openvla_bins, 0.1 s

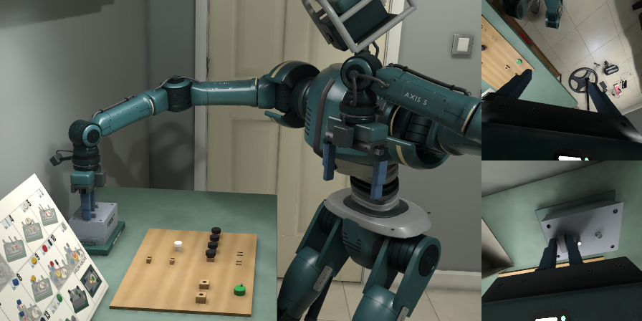R -387 134 1472, -4 96 29, 6 -29 96, 20. L 208 42 1088, -3 95 30, 60 26 -76, 110. Base. Camera 671, 3 -95 -30

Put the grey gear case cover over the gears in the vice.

129 123 126 128 128 128 61 128 128 128 128 128 128 255 128 128 128
